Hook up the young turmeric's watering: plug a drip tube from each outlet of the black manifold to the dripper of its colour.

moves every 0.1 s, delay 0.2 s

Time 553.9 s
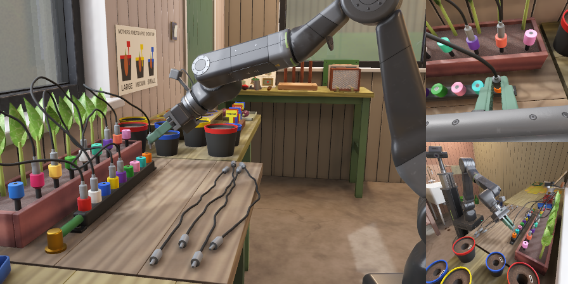C512 R460555508423563515519500598011e572476450

R495502500
R491504501
R493506501
R497505500
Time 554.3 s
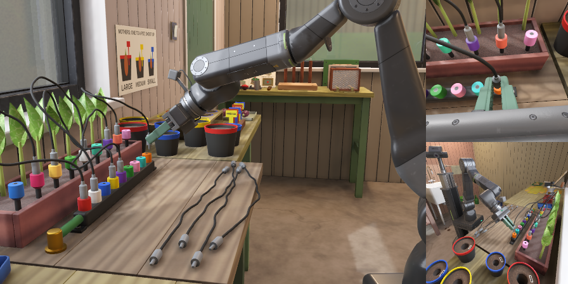C512 R457556508423563515519500598011e570477450

R500506500
R501506499
R501509499500500499500
R500513499499500498500
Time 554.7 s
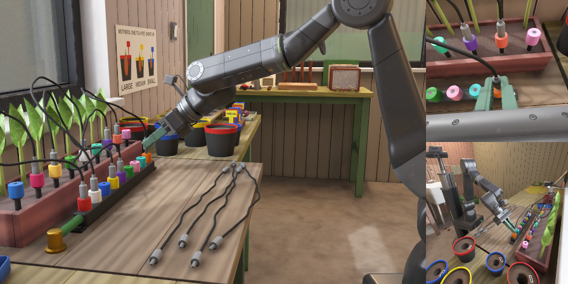C512 R457559508423562515519500598011e568478451

R500515499
R500518499499500498500
R499516499499500497500
hold
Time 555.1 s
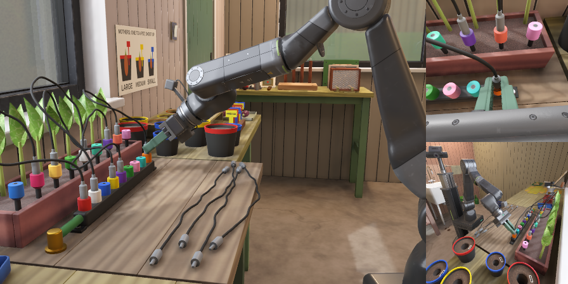C512 R457562509423562515519500598011e567478452

R500507499499500498500
R500498499500500499500
R500496499500500499500
R500496499500500500500
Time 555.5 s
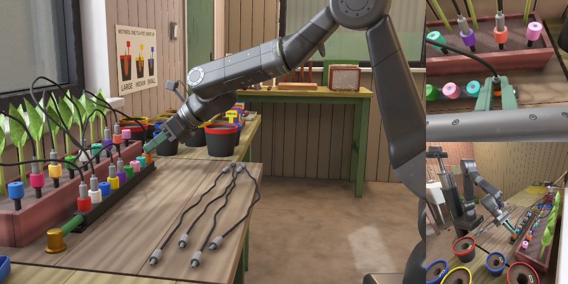C512 R457562509423562515519500598011e567478452

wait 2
R500500499
R500504499500500500513
R500505499
R500505499499500499500
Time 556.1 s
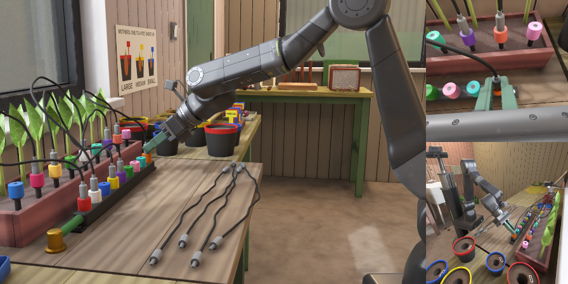C512 R457562509424563516519499598011e567478452

hold
hold
hold
R503497499
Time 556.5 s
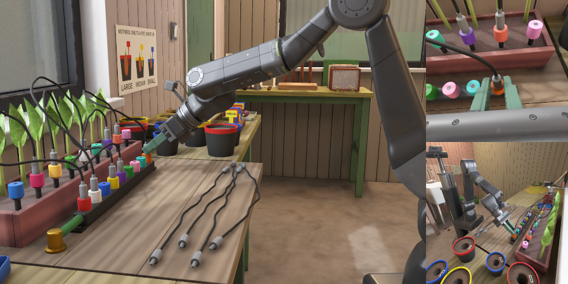C512 R456563508424563515519500598024e566479452

R511487497501500501500
R520477495502499501500
R529475494504496495500
R533480493507493488500
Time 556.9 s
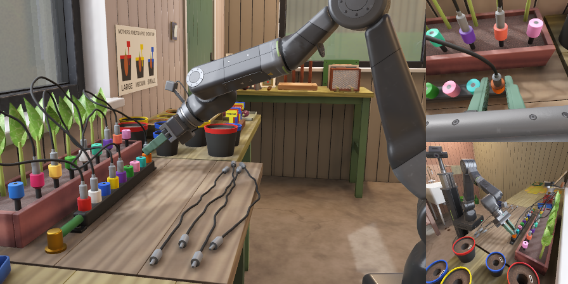C512 R459560508424563515519499598024e572476450

R530488494510491483500
R524494495512488479500
R520499495513487477500
R520501495514487477500
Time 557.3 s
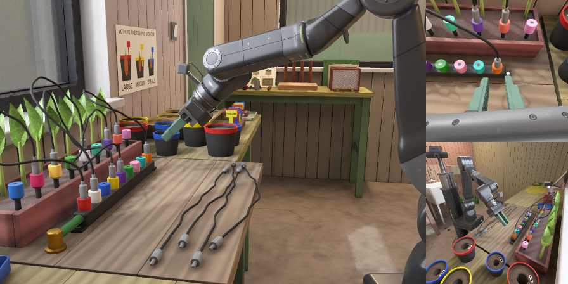C512 R473553505438577515503483598024e579473445

R519502495514487477500
R519502495513487477500
R519503494513487477500
R518503494514487477500
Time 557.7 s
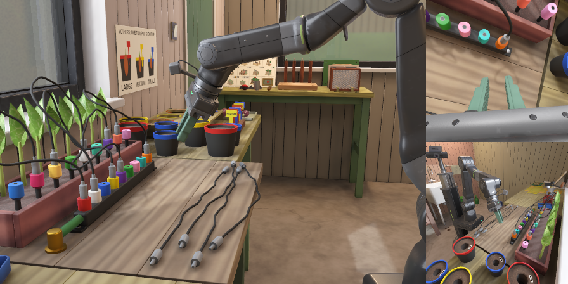C512 R481553503464591523474467591024e578473443

R517503494514487477500
R518504495513487477500
R518504495513487477500
R518503494514487477500
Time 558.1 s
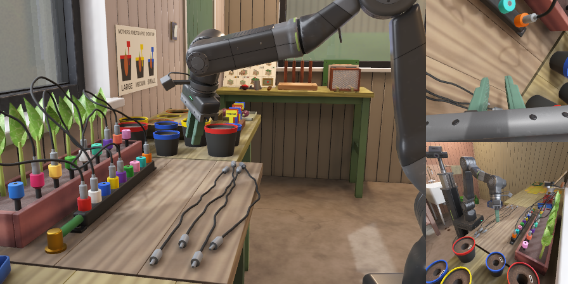C512 R488555501488593535448464577024e574474441

R517503493514487477500
R517504494513488477500
R516506495513488477500
R515508496513487477500
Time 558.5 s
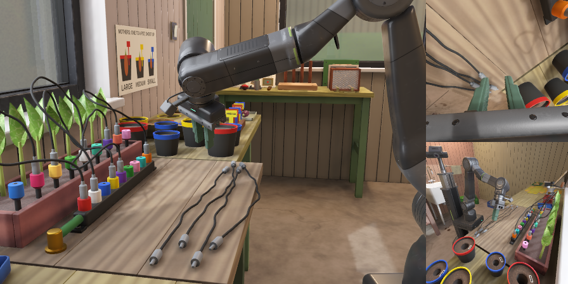C512 R496556498511584554423473558024e569475438

R513512497513487478500
R511515499512489481500
R509520502508493487500
R506522504504496493500
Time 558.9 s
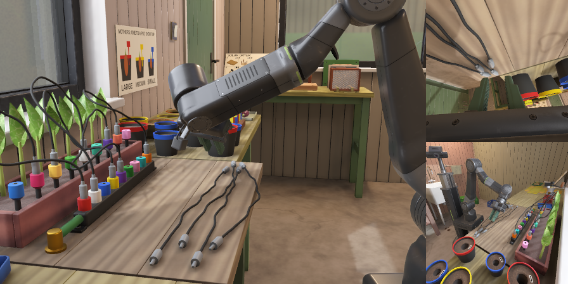C512 R502562497525563574407495536024e563478436

R504514504
hold
hold
hold
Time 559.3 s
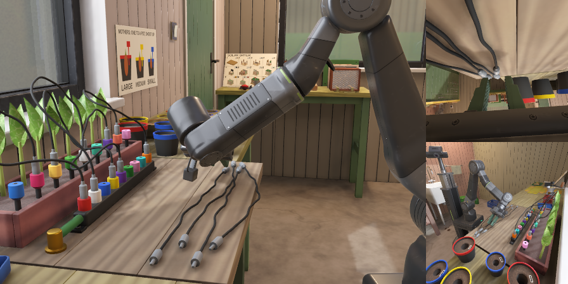C512 R503568498526558577405500532024e559480436

R503502507500501500496
R505504515
R507506520500501500500
R508506520500502500500
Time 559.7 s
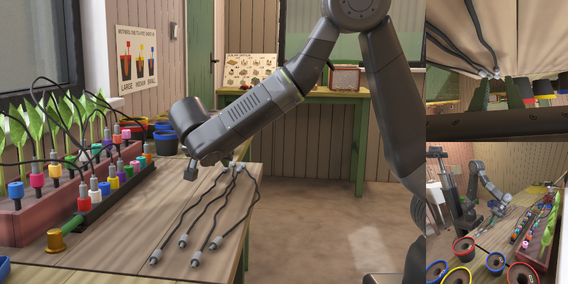C512 R504569502527559576406500533021e559480438

R506509516
R503510510
R502509504
R501507501
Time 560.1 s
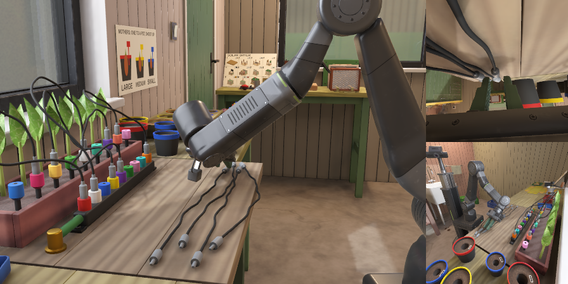C512 R506573508528559576406500535020e557482442

hold
hold
R501500499500500500480
hold
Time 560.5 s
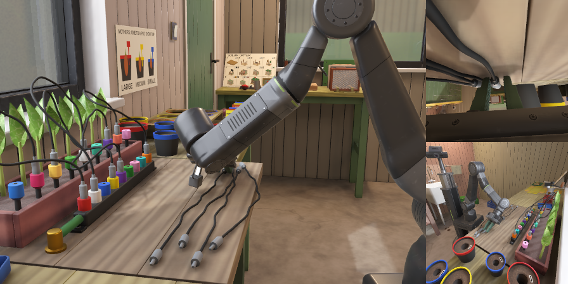C512 R507575509528559576406500535020e556482442

hold
hold
hold
hold
hold
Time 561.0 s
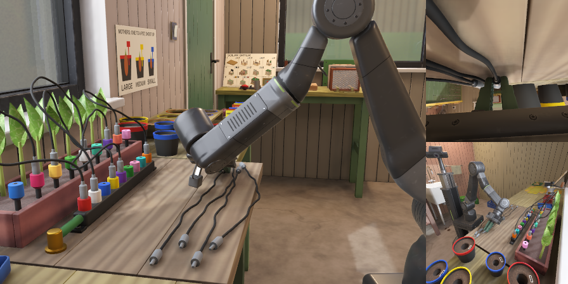C512 R506575509528558576406500535011e556482442

hold
R501488499499501502500
R501476499497503505500
R498471499494508510500
R494473498491512516500
R490478497489515519500
